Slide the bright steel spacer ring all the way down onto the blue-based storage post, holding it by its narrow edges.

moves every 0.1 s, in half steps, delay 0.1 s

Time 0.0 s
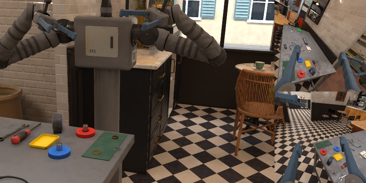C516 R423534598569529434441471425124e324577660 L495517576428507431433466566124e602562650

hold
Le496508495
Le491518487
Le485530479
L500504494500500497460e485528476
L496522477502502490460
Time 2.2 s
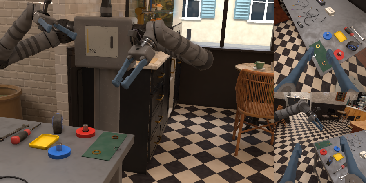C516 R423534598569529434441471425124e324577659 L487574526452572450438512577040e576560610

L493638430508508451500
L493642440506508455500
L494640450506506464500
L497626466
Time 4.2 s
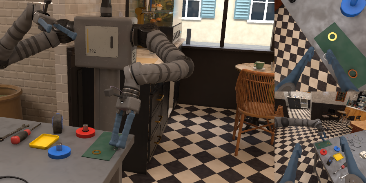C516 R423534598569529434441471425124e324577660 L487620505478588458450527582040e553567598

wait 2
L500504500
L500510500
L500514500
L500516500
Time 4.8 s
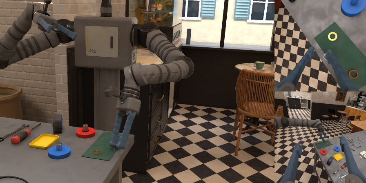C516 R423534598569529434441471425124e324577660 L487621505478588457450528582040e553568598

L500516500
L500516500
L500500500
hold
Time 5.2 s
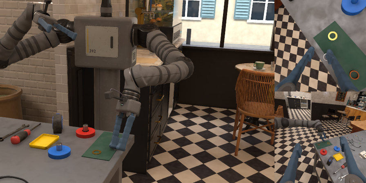C516 R423534598569529434441471425124e324577660 L487622505478588457450528582040e553568598

hold
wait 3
L497502503
L495504507500502500500
L490506513500506500500
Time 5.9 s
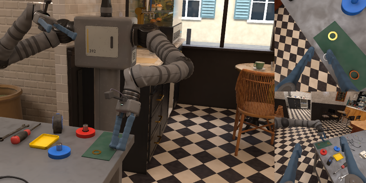C516 R423534598569529434441471425124e324577660 L487622505478588457450528582040e553568598

L484506522500512500500
L481506527500516500500
L479506531500520500500
L479506531502520499500
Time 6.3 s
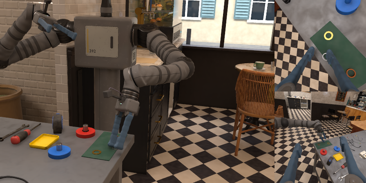C516 R423534598569529434441471425124e324577660 L485622507475587458455528585039e554569599

L478506532502522499500
L476508534502522499500
L478510532500522500500
L477510535501520502500
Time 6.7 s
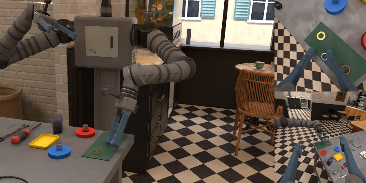C516 R423534598569529434441471425124e324577660 L482621512472588461465528589039e556569599

L479510534501520502500
L480510535501520502500
L480508535500522500500
L480506535500522500500
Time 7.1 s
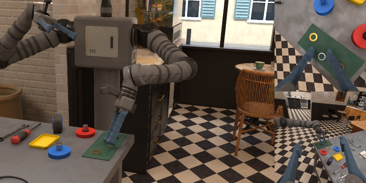C516 R423534598569529434441471425124e324577660 L479622516467587464474528592039e558569600

L479506537501522502500
L479506537501520502500
L480506538503520500500
L480506541503522500500
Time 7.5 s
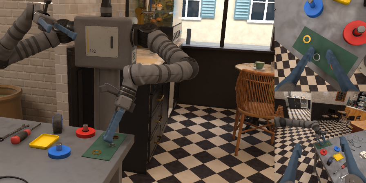C516 R423534598570529434441471425124e324577660 L476622521463587468485529595039e559569601

L483506538503522500500
L484506540501522502500
L484506540501520502500
L486506539501520502500
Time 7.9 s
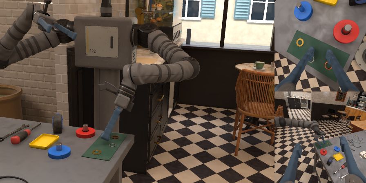C516 R423534598569529434441471425124e324577660 L474622527460587472496528596039e561569602

L487506540501520502500
L488506542501520502500
L491506542503520500500
L492506543503522500500
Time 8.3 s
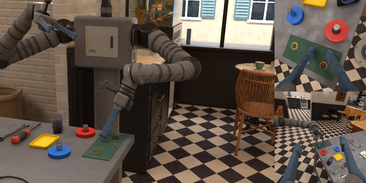C516 R423534598569529434441471425124e324577660 L472622532457587476505529596039e562569603

L494506542503522500500
L497506542503522500500
L498506541503520500500
L500506534501518502500
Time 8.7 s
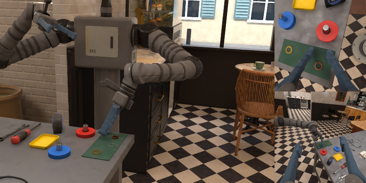C516 R423534598569529434441471425124e324577660 L472622538455587482516528595039e564569604

L502504527501514502500
L501500520
L503496516
L504492520
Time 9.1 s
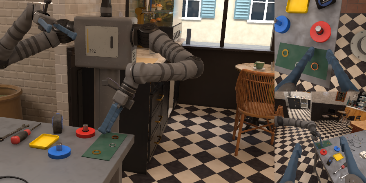C516 R423534598570529434441471425124e324577660 L472622541453587485523528593039e566569605

L507490526
L509496535
L510506536
L508522528
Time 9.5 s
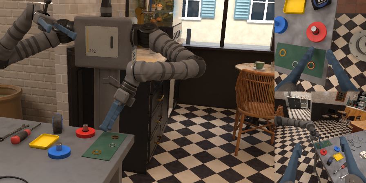C516 R423534598570529434441471425124e324577660 L473621546453587486523528593040e568568607

L504534517
L502532511
L502522511
L503510513
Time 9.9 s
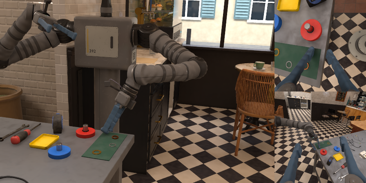C516 R423534598569529434441471425124e324577660 L473625549453587486523528593040e571570609

L504504517
L504504517
L504504517
hold
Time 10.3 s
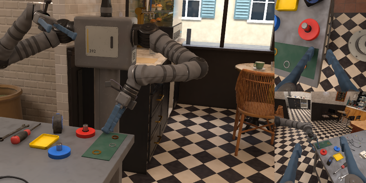C516 R423534598569529434441471425124e324577660 L474626551453587485523529593040e572570610

L502502506
L499498496
L498496489
L497496487
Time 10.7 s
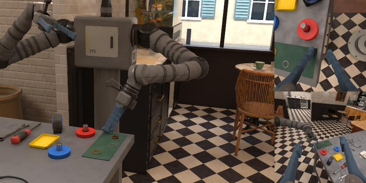C516 R423534598569529434441471425124e324577660 L474626551453587485523528593040e572570611

L497496490
hold
hold
hold
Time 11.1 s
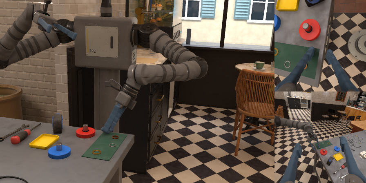C516 R423534598569529434441471425124e324577660 L474625550453587486523528593040e571570610

L502484493500494500500
L504468483500486500500
L508456464500472500500
L513452444500462500500
L515458426502454499500
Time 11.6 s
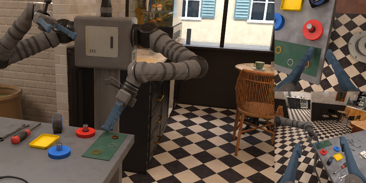C516 R423534598569529434441471425124e324577660 L474622548454587483518528594040e571569609

L519466415500450497500
L521476411500448497500
L522486410499448498500
L524492408499448498500
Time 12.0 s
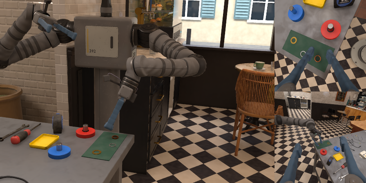C516 R423534598569529434441471425124e324577660 L477616536460588473494527596040e568566606

L524500408499448498500
L524508408499448498500
L521514411499450498500
L518524426499458498500
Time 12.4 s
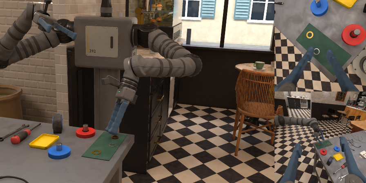C516 R423534598569529434441471425124e324577660 L480616522470588464468527591040e562566602

L513530444499470498500
L508526467499482498500
L506516482
hold
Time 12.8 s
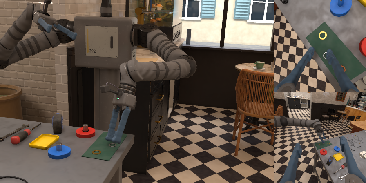C516 R423534598569529434441471425124e324577660 L483619512477588459452527583040e556567599

hold
hold
hold
L500502500
L500508500
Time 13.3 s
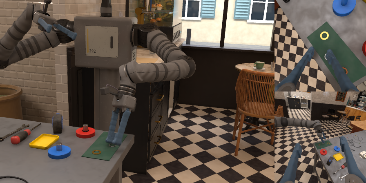C516 R423534598569529434441471425124e324577660 L483620511478588458451528583040e555567599

L500512500
L500516500
L500516500e498516504
L500516500
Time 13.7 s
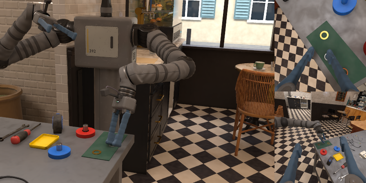C516 R423534598569529434441471425124e324577660 L483622511478588458451528583040e555568599

L500500500
hold
hold
hold
hold
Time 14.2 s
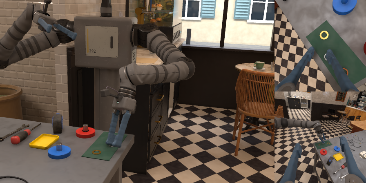C516 R423534598569529434441471425124e324577660 L483622511478588458451528583040e555569599

hold
L498504501
L498506504498500501500
L495506510
L492506515498502501500
L490506522501504502500
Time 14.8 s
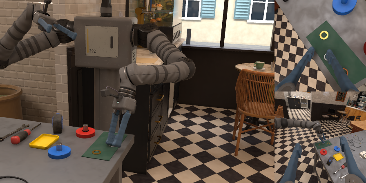C516 R423534598569529434441471425124e324577660 L483622511478587457451528582039e555569599

L487508525501506502500
L485508526503508500500
L485508526502510499500
L485508526502512499500
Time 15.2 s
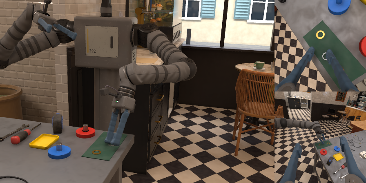C516 R423534598569529434441471425124e324577660 L481622514476587457453528584039e557570600

L485506526500512500500
L485508526501514502500
L487508525501514502500
L485508526503514500500
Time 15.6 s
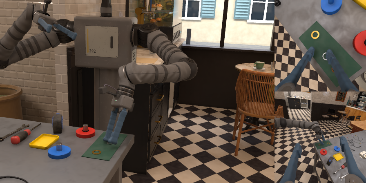C516 R423534598569529434441471425124e324577660 L479622518474587459459528586039e558570601

L485508526502516499500
L485506526502516499500
L487506527500518500500
L487506527501518502500
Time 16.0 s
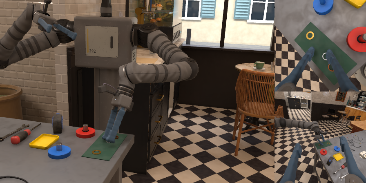C516 R423534598569529434441471425124e324577660 L477622521471587461466528590039e559570601

L488506526501518502500
L488506526501518502500
L488508526500518500500
L488506526500520500500
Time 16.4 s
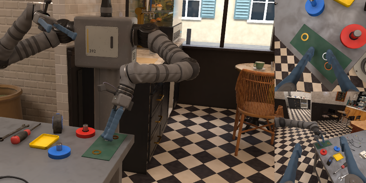C516 R423534598569529434441471425124e324577660 L476622525467587464474528592039e561570602

L488506526500520500500
L491506526500522500500
L491508529500522500500
L492508528501522502500
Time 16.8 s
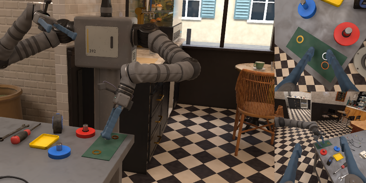C516 R423534598569529434441471425124e324577660 L474622528463587468484528595039e562570603

L494508529503522500500
L495508528503524500500
L495508528502524499500
L496508530500524500500
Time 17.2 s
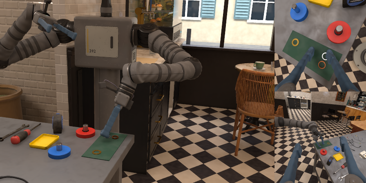C516 R422534598569529434441471425124e324577660 L473622532459587473495528596039e563570604

L496508530500524500500
L496510530501524502500
L498510531503526500500
L498510531503526500500
